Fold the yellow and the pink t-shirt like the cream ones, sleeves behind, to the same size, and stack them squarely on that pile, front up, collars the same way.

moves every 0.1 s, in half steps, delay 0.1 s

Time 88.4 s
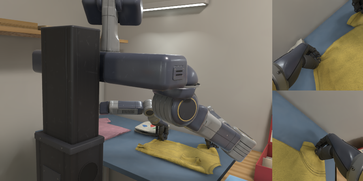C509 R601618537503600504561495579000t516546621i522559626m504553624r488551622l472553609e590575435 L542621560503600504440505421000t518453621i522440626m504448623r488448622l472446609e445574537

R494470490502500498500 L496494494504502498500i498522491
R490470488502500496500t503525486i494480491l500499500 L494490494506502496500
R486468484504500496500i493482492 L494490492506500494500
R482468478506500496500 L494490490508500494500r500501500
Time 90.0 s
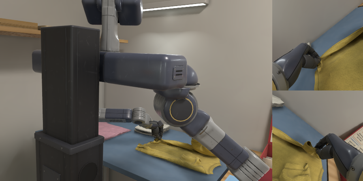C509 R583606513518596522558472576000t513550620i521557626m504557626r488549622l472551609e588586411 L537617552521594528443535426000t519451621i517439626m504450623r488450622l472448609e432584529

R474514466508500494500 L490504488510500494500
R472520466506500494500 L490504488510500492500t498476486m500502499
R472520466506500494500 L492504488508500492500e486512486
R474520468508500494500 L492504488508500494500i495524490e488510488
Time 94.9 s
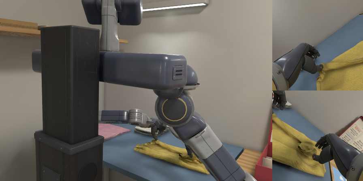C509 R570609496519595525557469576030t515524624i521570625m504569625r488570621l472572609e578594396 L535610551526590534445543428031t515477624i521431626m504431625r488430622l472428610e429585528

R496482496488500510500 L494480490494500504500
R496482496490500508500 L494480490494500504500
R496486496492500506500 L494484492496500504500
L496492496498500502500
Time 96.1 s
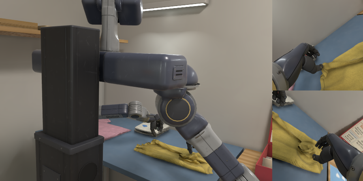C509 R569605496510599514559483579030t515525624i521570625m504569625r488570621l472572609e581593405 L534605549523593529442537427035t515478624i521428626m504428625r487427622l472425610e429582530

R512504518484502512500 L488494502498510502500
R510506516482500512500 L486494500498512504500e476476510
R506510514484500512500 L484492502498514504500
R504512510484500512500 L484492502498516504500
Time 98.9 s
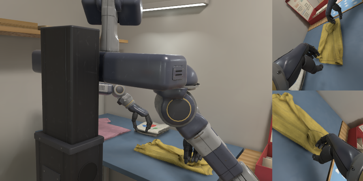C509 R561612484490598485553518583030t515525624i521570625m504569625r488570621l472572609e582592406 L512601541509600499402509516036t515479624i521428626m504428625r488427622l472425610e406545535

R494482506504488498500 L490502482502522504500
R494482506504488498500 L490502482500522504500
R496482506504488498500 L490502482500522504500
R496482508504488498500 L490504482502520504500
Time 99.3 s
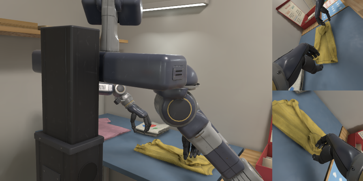C509 R560608486494599487545515588030t515525624i521570625m504569625r488570621l472572609e584591408 L509602537505600499406505535036t515479624i521428626m504428625r488427622l472425610e407546535

R498482510504488498500 L492504482502520504500
R498484512504488498500 L492504480500520504500
R498484512504490498500 L492504482500518504500
R498486512504490500500 L492504484502516504500
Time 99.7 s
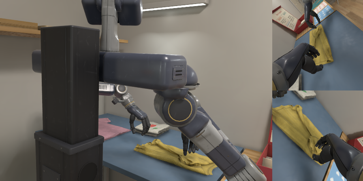C509 R560605489496599489538512592030t515525624i521570625m504569625r488570621l472572609e586588410 L508603534503600499412503547036t515479624i521428626m504428625r488427622l472425610e409547536

R498488514504490500500 L494504484502516504500e508496506
R500488512504492498500 L496504486500514502500e510496506
R500490510502492498500 L496502488500510502500
R500492508502494500500 L496502490500506502500
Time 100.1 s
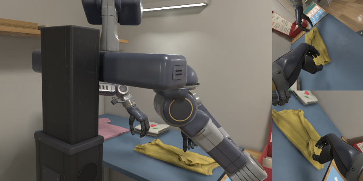C509 R560602492497600491531509594030t515525624i521570625m504569625r488570621l472572609e587587412 L506604531500600499417501556036t515479624i521428626m504428625r488427622l472425610e410546537

R500494506502496500500 L496500494500506500500
L498500496
hold
hold
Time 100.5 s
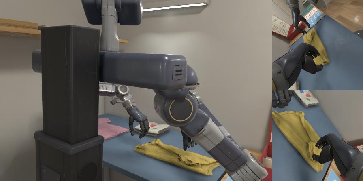C509 R560602493498600492530509595030t515525624i521570625m504569625r488570621l472572609e587586413 L506604530500600499419501558036t515479624i521428626m504428625r488427622l472425610e411547537

hold
R498498504500498500500t500497500i500503500m500503500r500503500l500503500 L500500498
R496498510502494500500
R494498518502488500500 L500504498
R492498524502486500500 L502506496
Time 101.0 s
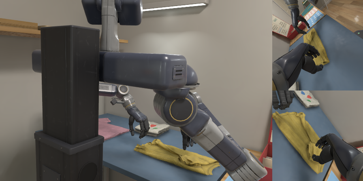C509 R559601496498600492525508597035t515522624i521572625m504572625r488573621l472574609e588586414 L506604530500600499418501558036t515479624i521428626m504428625r488427622l472425610e411547537

R490496530502482500500 L502506496
R488496536502478500500e510484524 L502506496
R486496540504478500500e510482526 L502508496500502500500
R484496540504476500500 L502508496
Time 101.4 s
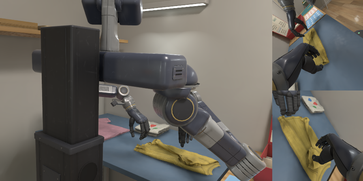C509 R557601504499600493510507599036t515522624i521573625m504572625r488573621l472575609e589582420 L507606530500600499419501558036t515479624i521428626m504428625r488427622l472425610e411548537

R482496542504474500500 L502508494
R482496542506474502500 L502508494500500498500
R480498542506474502500 L502510496
R480498540504476500500 L500510496
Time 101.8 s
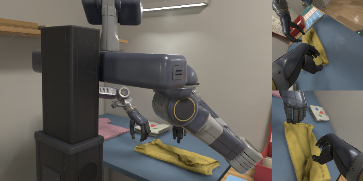C509 R553600514499600496489504599036t515522624i521573625m504572625r488573621l472575609e589580427 L507609529501600499419501559036t515479624i521428626m504428625r488427622l472425610e412550537

R480498540504476500500 L502508496500502500500
R480498540504474500500 L502508496
R480498540504474500500 L502510496500502498500
R478500538504474500500 L500510496
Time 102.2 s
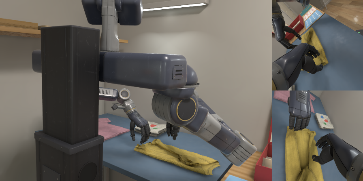C509 R548600524500600498470502595036t515522624i521573625m504572625r488573621l472575609e588577435 L508611529502600499420502560036t515479624i521428626m504428625r488427622l472425610e412552537

R476500540504474500500 L500508498
R474500542502476500500e490480542 L500508498
R470506544502476500500e486480546 L500510496500502500500
R468510546502474500500e480484548 L500510496
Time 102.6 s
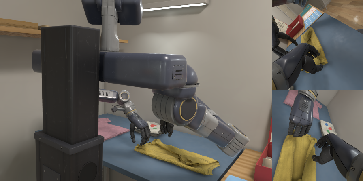C509 R542601534500600500451500587036t515522624i521573625m504572625r488573621l472575609e586573444 L508613528502600499420502560036t515479624i521428626m504428625r488427622l472425610e412553537

R468512546500474502500 L502508498500500498500
R468512544500474502500 L502508498
R470516540502474500500 L500510498e502504500
R474520536502476500500 L500510498498500500500e506502502
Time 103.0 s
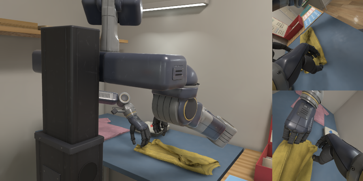C509 R534605545500600500433500574036t515522624i521573625m504572625r488573621l472575609e579570455 L508616528503600498420503560036t515479624i521428626m504428625r488427622l472425610e412555537

R478522526502476500500 L500508496
R484524516502476500500 L500508496
R492528508500482500500 L500508498500500498500
R496534502500490500500 L500508498
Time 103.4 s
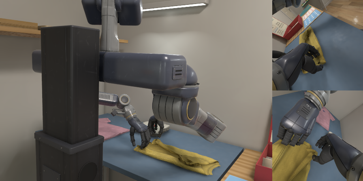C509 R531610549500600500423500563036t515522624i521573625m504572625r488573621l472575609e573569461 L508618528503600497420504560036t515479624i521428626m504428625r488427622l472425610e413556536

R496538498 L500506498
R500536498500498500500 L500506498
R500528498
R498520498502498500500 L500502498
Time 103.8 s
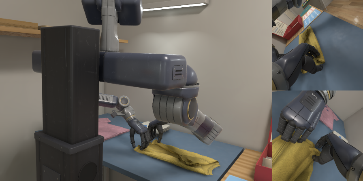C509 R530618549500600499421500561036t515522624i521573625m504572625r488573621l472575609e570572461 L508619528504600497420504560036t515479624i521428626m504428625r488427622l472425610e413557536

hold
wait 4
Rt500499500
L502500496
hold
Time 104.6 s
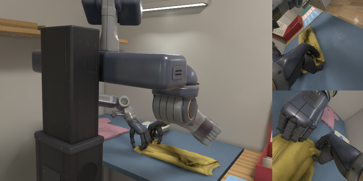C509 R530619549500600500421500561036t515521624i521573625m504572625r488573621l472575609e570573461 L508619528504600497420505560036t515479624i521428626m504428625r488427622l472425610e413557536

hold
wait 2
R502502498
Rt500500501 L500502498
R500502496 L500504498
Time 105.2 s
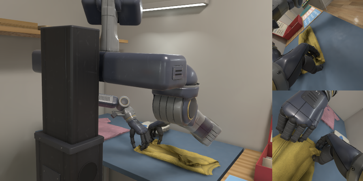C509 R531620550500600500421500561036t515521624i521573625m504572625r488573621l472575609e570573461 L508620528504600497420505560036t515479624i521428626m504428625r487427622l472425610e413557536

R500504496 L500506498
hold
Rt500499500 Lm499499501
L500504498
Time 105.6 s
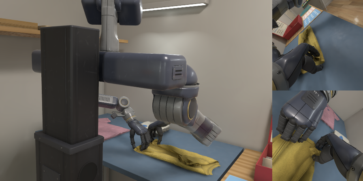C509 R530620549500600500421500561036t515522625i521573625m504572625r488573621l472575609e570573461 L508620528504600497420505560036t515478624i521428625m504428625r488427622l472425610e413558536

hold
Lm500499501
R500506498
R502506496t500503499i500499500r500494500l500495500 L502504498t500497500i500502500m501500500r500506500l500506500
R504504494t501509499i500496500m500498500 L502504496t501492499i500504500m500502500
R506504494t501517496i500492498m500496499 L502502496t500498500i500501500m500501500
R506504494t502525493i500487497m500493498 L502502496t501491498i500505499m500503500r500503500l500503500
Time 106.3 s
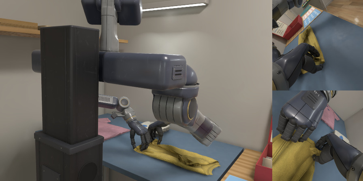C509 R531620549500600500421500561030t515526624i521570625m504571625r488568621l472570609e570573461 L509620528504600497420505560029t515474624i521430625m504430625r488432622l472430610e413558536

R504504494t503529489i500485496m500491498r500498500l500497500 L502504496t501481494i500511497m500506499r500503500l500503500
R504502494t502519492r500497500l500496500 L504504494t503471489i500516495m500508498
R504502492t502511496i499491498m500494499r500496500l500495500 Lt503473489i500516495m500508498r500502500l500502500
R504502492t501507498i499492498r500495500l501496500 L502502496t502484493m500506498r500503500l500503500
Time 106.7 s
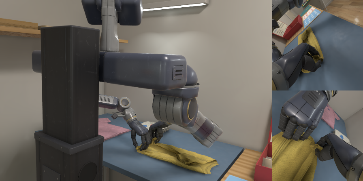C509 R532621548500600500421500561000t516548618i521561623m504563623r488565621l472567609e571574459 L510621527504600497420505560002t517455618i521440623m504437623r488435622l472434610e414558536

R506502494i499491498m500495500l501496500 L502502496t502486494i499512497m500505499r500504500l500503500
R506504494t501506498r500496500l500496500 L502502494m500505499r500504500l500504500
R506504492t501508497i500489497m500495499r500497500 L504504494t502485493i499514496m501505500r500503500
R506504492t501507498r500497500l500497500 Lm501505499r500503500l501503500
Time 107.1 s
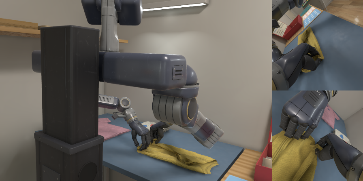C509 R533621547500600501421499561000t516547619i521561624m504561624r488560621l472561609e572575458 L510621527504600497420505560000t517455619i521440624m504441623r488440622l472438610e414558536

R506506492t502512495i500487496m501494498 L504504496t502482491i499515495m501506499r500503500l501503500
R506506494r500498500 L504504494r500503500
R508506492t502518491i499483494m501492497l500499500 L504506494t502480490i499516494m500506498l500502500
R508506492t502519490i498482493m500492497r500498500l500499500 L504506496t502479489i499517493m500506498l500502500
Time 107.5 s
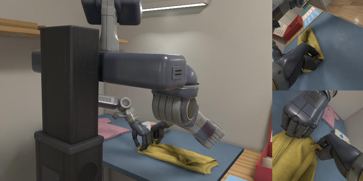C509 R534621547499600501421499561000t517547619i522560625m504560624r488557621l472560609e572575458 L511621526504600497420505560000t517455620i521441624m505442623r488443622l473441610e415558537

R506506494t503520489m500492497l500498500 L502506496m500506498r500501500
Ri498481493m500492497 Lt502478489
R504506496t503520489r500499500 Li500518493m500507498r500501500
Rt503521489m501492497r500499500l500499500 Lt503478489i500518493l500501500
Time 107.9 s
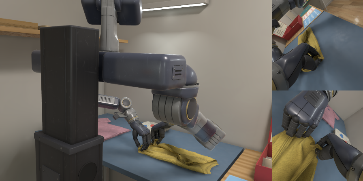C509 R534620546499600501421499561000t516548620i520560625m504559624r488556621l472557609e573575457 L511621526504600497420505560000t517455620i522440625m504442624r488444622l473442610e415558537

Ri500480492m501491496r500498500l500499500 L500504498i499519493r500501500
Rt504522488l500498500 Lt502477488m500507497r500501500l500501500
L500506498m500508497l500501500
Li499520492r500502500
Lt503476487m501508497l500501500
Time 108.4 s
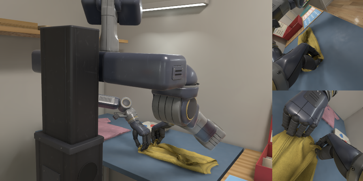C509 R535620546499600501421499561000t517549620i523560625m504558624r488554621l472556609e573575457 L511620526504600497420505560000t516455621i520440625m503443624r488446622l473444610e415558537

hold
Ll500501500
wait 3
R500500496 L500498498i502521492
R502494496 L500492498
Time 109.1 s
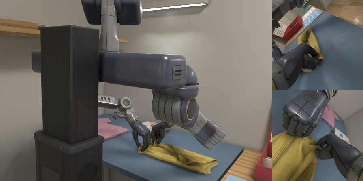C509 R535620546499600500421499561000t517549620i523560625m504558624r488554621l472555609e573575457 L511620526504600497420505560000t516455621i519440625m504443624r488447622l473445610e415558537

R502488498 L500486498502500502500m501509497
R500482498 L500482496t502475487r500501500l500501500
R502478496 L502478494502500502500
R504478496502500502500 L504476494502500504500i496520491m500510495
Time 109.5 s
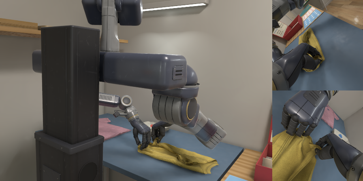C509 R535617546500600500421500561000t517549620i524560625m504558624r488554621l472555609e574574457 L511617526503600498420503560000t517454621i524442626m505443625r488448622l472446610e415556538

R504476496 L506474492502502504500t503475486i495521491m500510495r500501500l500501500
R506474496500500502500 L508472490502502502500
R508472494502500502500 L508470490504500504500r500501500e514472512
R510472492502500504500 L510470490t505475486e520466514
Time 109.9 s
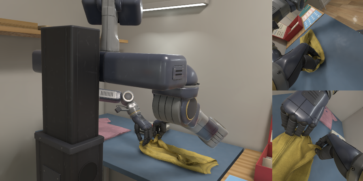C509 R536612546498600501421498561000t517549620i524560625m504558624r488554621l472555609e575573457 L513611524500600500421500561000t514453621i516440626m503443625r488449622l472447610e418551540

R514470488502500504500 L514470486504500504500e522474512
R516470486502500504500 L520470482504500504500i503523490e530474514
R520472484504500504500 L524470478504500504500e536474514
R524474480504500504500 L526470476504500506500e540476514
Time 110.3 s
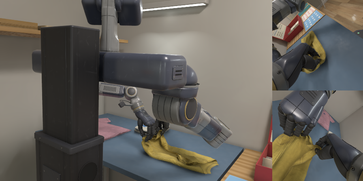C509 R540605543495600503421494561000t517549620i524560625m504558624r488554621l472555609e578572454 L517604521497600503421496561000t515453621i520440626m503443625r488449622l472447610e423544543

R526476478502500504500 L530474474504500506500t504475486e544476514
R526482478502500504500 L532478472504500504500l500501500e548478512
R528482478504500504500 L532482474504500504500e550474512
R528486476502500504500 L532488472504500506500
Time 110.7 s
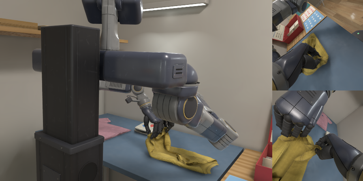C509 R546601539492599506421490561000t517549620i524560625m504558624r488554621l472555609e582573449 L524599516492600506421490561000t516453621i520440626m504443625r488449622l472447610e433538546

R530488474502500504500 L534488470504500506500
R532488472504500504500 L538488468506500506500
R532490470504498504500e514504472 L540490466506500506500
R534492470502500504500e514502472 L540492466506500506500
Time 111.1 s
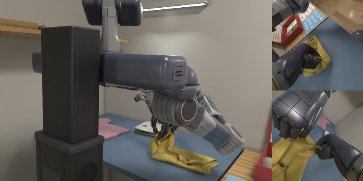C509 R553598533489599508421486560000t517549620i524560625m504558624r488554621l472555609e585575443 L532597509487599510422484560000t516453621i520440626m504443625r488449622l472448610e447534547

R534494472502500504500e510506472 L540494468506500506500
R534496472504500504500e508508474 L540496466506500506500
R534498472504500504500e508508474 L538498466506500506500
R534500470502500504500 L538500468506500506500
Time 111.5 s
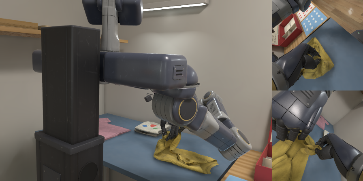C509 R561598528486598511422482560000t517549620i524560625m504558624r488554621l472555609e587577437 L541596503482597514423477559000t516453621i520440626m504443625r488449622l472448610e462530545

R534504470502500506500 L538504468506500508500
R534508472504500506500 L538508468506500508500e568494476
R534510472504500504500 L538514468506500506500e564496474
R532512470504500504500 L538516468506500506500e562504472
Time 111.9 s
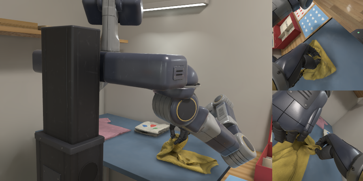C509 R569599521482597514423477559000t517549620i524560625m504558624r488554621l472555609e588580430 L550598496476595518424470558000t516453621i520440626m504443625r488449622l472448610e477528540

R532514470504500504500 L538516468506500506500e562504468
R530516472504500504500 L536518470506500506500
R530516474504500506500 L534518472506500506500
R528516476502500506500 L532518474506500508500
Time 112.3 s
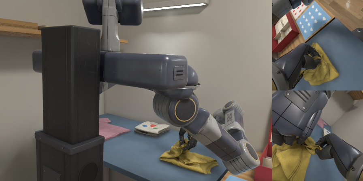C509 R576603515478596517424472558000t517549620i524560625m504558624r488554621l472555609e588583425 L558602490471593523426463557000t516453621i520440626m504443625r488449622l472448610e490530533

R526516478502500504500 L530518476506500508500
R524518478504500504500 L528520476506500506500
R520518478504500504500 L526520478506500506500
R518518480502500504500 L524520480506500506500e540510460
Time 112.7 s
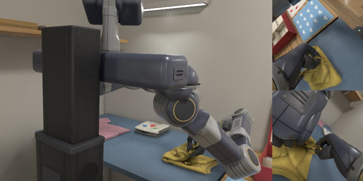C509 R582607511474595520425467558000t517549620i524560625m504558624r488554621l472555609e587585421 L565607484465590527429456555000t516453621i520440626m504443625r488449622l472448610e500533524

R518518482502500502500i496480492 L520520484504500504500e532510466
R514516486502500502500 L518518486504500504500e524510470
R512514488502500502500r500499500 L514516488504500504500
R508512490502500502500m500491497 L510512490
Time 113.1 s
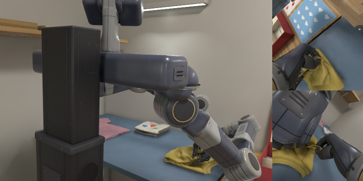C509 R586611507472594521426465557000t516549620i520560626m504558624r488554621l472555609e586587419 L570611481461587530431451553000t516453621i520440626m504443625r488449622l472448610e506535517

R506508492502500502500e502494496 L506510492502500502500
R502506494i500479491m501491496 L504506494
R500502498t504522487m501491496l500499500 L502502496
hold
